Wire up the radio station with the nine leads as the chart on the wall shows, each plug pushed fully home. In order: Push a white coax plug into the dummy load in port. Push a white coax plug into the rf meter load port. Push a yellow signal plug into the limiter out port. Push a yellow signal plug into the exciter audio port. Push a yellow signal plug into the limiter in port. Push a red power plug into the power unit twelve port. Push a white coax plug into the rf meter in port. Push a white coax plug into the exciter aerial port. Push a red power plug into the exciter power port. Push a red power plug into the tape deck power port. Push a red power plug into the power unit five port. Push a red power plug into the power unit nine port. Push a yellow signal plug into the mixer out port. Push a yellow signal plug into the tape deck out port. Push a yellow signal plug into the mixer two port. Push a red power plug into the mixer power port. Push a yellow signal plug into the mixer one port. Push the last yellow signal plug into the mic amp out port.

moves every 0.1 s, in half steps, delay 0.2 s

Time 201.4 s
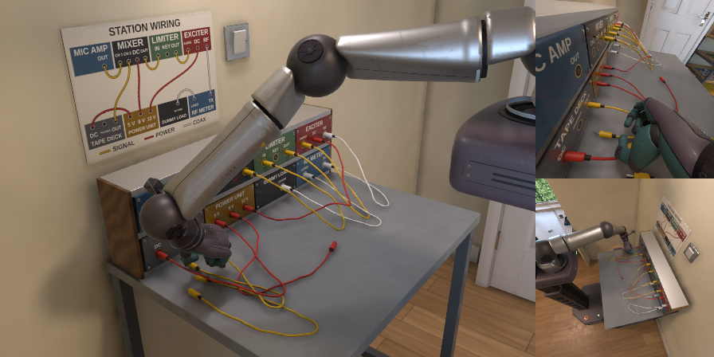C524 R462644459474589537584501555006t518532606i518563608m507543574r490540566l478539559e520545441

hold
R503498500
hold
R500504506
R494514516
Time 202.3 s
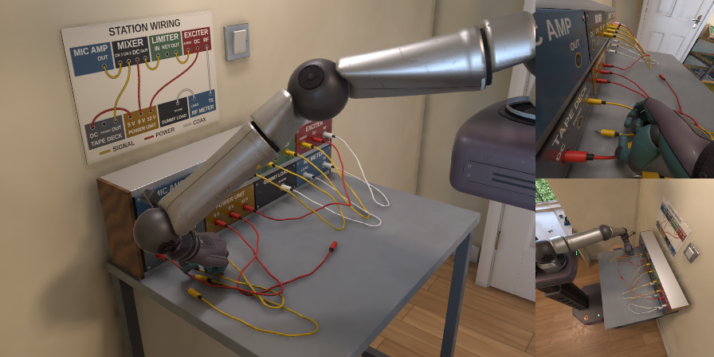C524 R461648461476589539585500553006t518532606i518563608m507543574r490540566l478539559e520552438

R500520503t499500500
R503512503
hold
hold
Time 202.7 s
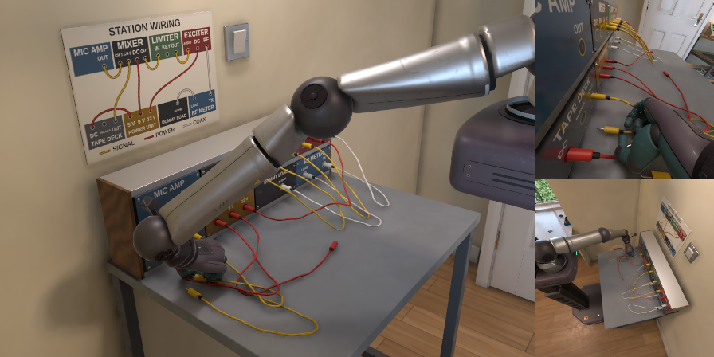C524 R460652462476589539585500553007t518532607i518563608m507543574r490540565l478539559e521556435

Rt499505500i500495500
hold
R504504498500500500500i501495500
Ri501495500
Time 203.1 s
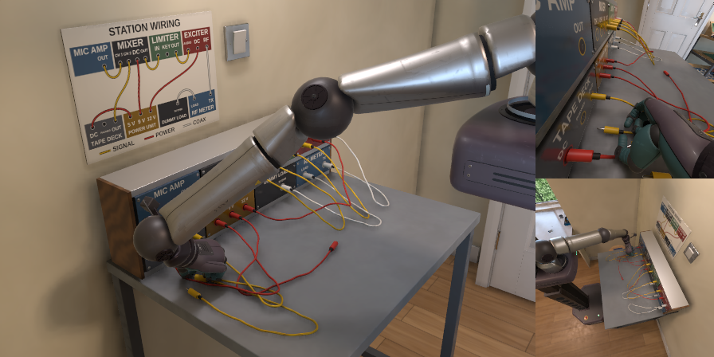C524 R460652462476589539585500553003t519534607i518559608m507543574r490540565l478539559e521556435

Ri501495500
Rt499497500i501495500
Ri500495499
Ri500495499
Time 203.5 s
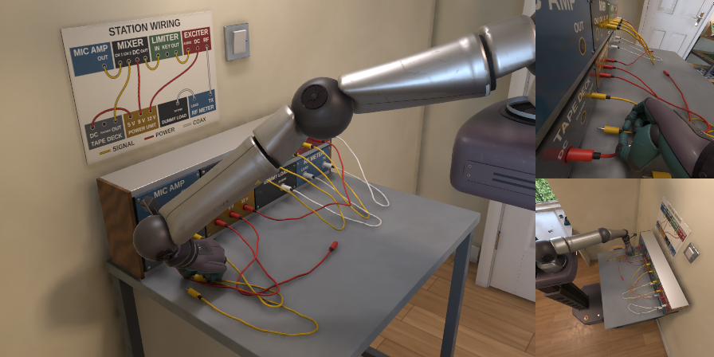C524 R460652462476589538585500553000t518535607i519554608m507543574r490540565l478539559e521556435

Ri500495499
Rt500505498i501496498m500500499r500501500
Rt500507497i501496497m500500498r500501499l501500499
Rt500508497i501495496m500500497r500500498l501501498
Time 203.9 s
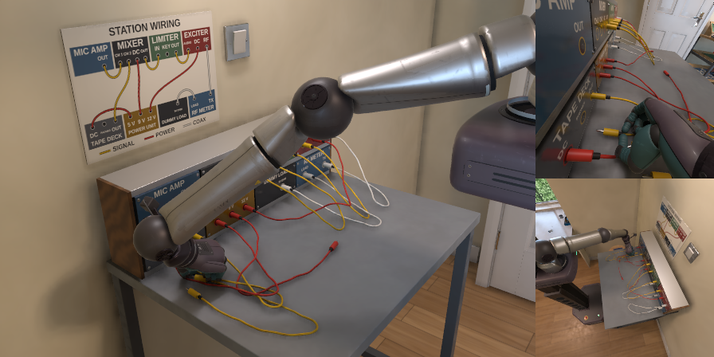C524 R460652462476589538585500553000t518533607i519550608m507543574r490540565l478539559e521556435

Rt500508497i501494496m500500497r500500498
Ri502493495l500501498
Rt500509496i502492494m500500498r500500499l500500498
hold
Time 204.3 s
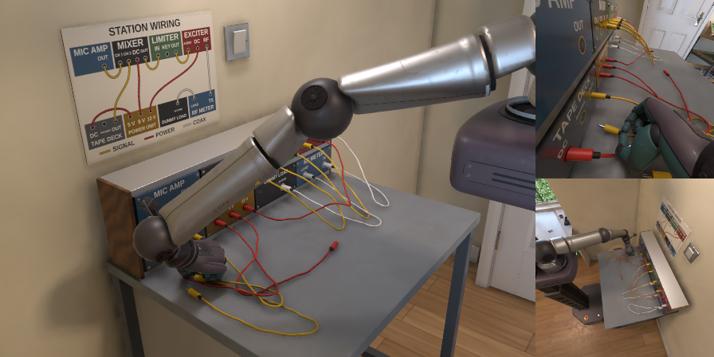C524 R460652462476589538585500553000t519535606i519551608m507544570r490541562l479540557e521557435

hold
Rt500511495i502490493m500500499r500501499
R503498500
hold
Rt500513494i502488492m500500499r500500499l500501499
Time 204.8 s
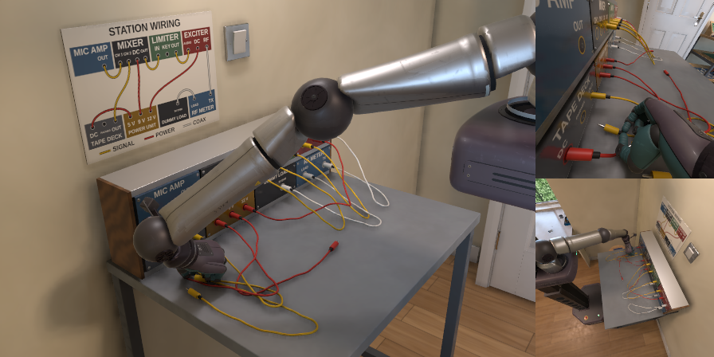C524 R460652462475589539585500553000t519535606i520551608m507544569r490541561l479540556e521557435

hold
R503498500t500514492i502487490m500500498r500500498l500500499
hold
Rt501515492i503486489l501500499
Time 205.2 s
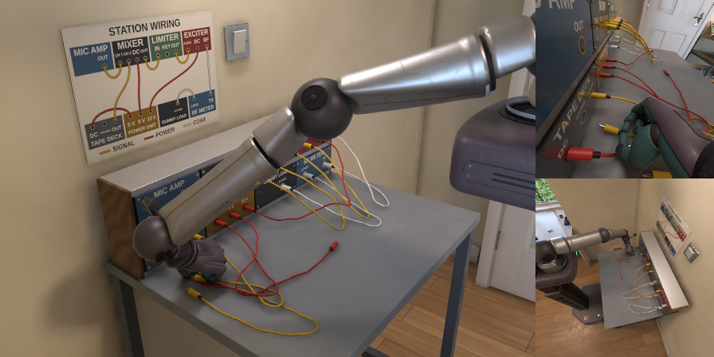C524 R460652462476589539585500553000t519535607i519551609m507544568r490541560l478541555e521557435

hold
Rt501516491i503485488r500501499
Rt500512494i502490492m500500501r500500501l500500501
Rt499504497i500501496m499500505r500499504l501498503
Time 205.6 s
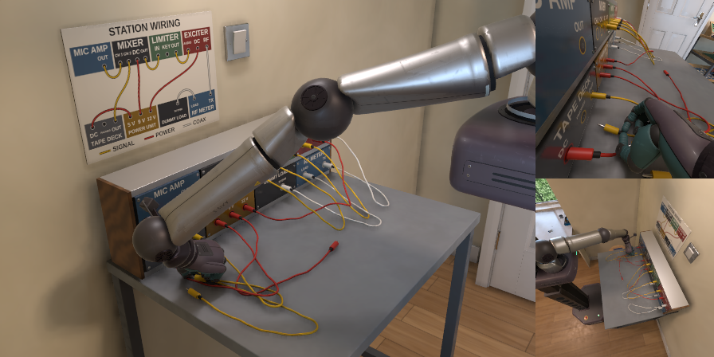C524 R460652462476589539585500553000t518535607i519551609m507544566r490542559l479541554e521557435

Rt499498500i499509499r500499504
Rt499497500i499510499l501498503
Rt499496501i499509501m500500502r500500502l500500502
Rt499497500i499503500m500500502r500500503
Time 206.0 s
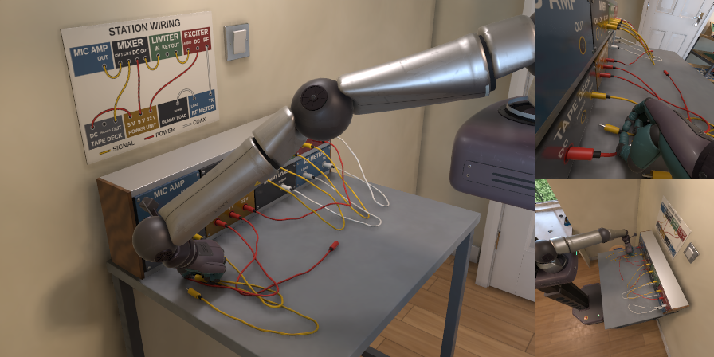C524 R460652462476589539585500553000t518536606i519556607m506543571r490541562l479539557e521557435

Rt499498500m500500502l500500501
Ri500499500m500500502r499500504l500500501
R504504501t500499501l500500501
R506506502t500503501i500495501
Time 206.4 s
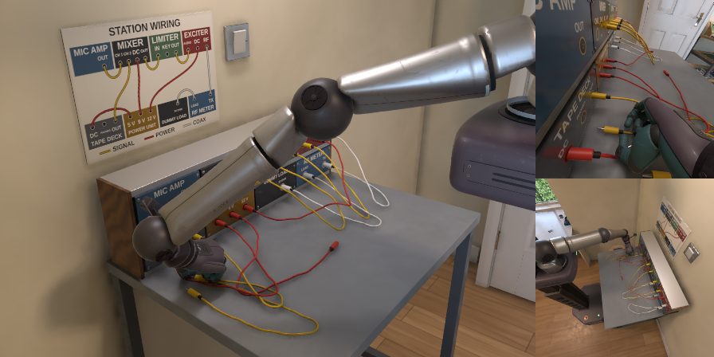C524 R460652462476589538585500553005t517533606i518562607m506543573r490540565l479538558e521557435

R506508502500500500500t501504500r500500501
Rt501504500i501495500
Ri501494499r500500501
Rt500502500i501494499
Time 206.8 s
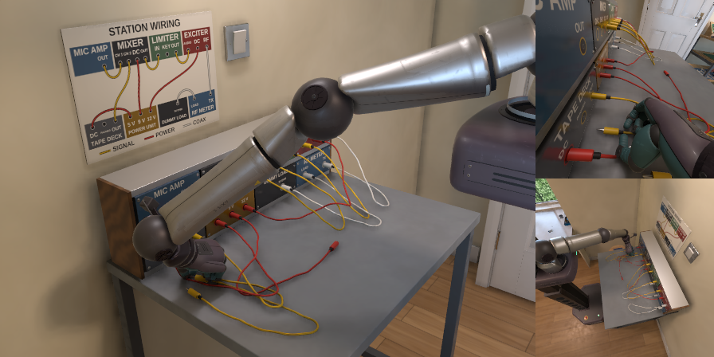C524 R460652462476589538585500553000t518535607i518557609m506543574r490540565l479539559e521557435

Rt499502499i500495499
Rt499498499i500495499
Rt500503498i501497498
Rt500504498i501496498m500500499r500501500l500501499
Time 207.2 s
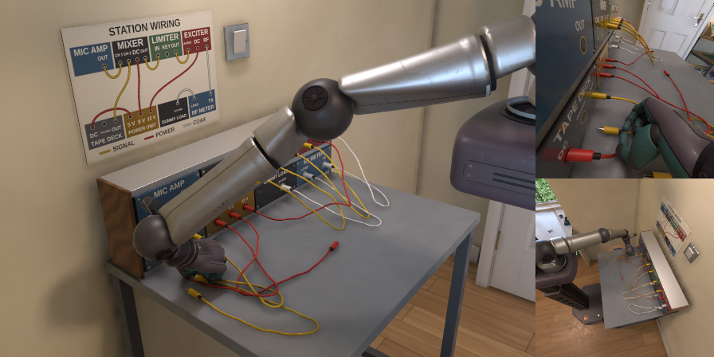C524 R460652462476589538585500553000t518535607i519552608m506543574r490540564l479539559e521557435

Rt500505498m500500498r500501499
Rt500506497i500495497m500500497l500501498
Rt500506497i501495497r500500499
Rt500507497i501494496m500500498
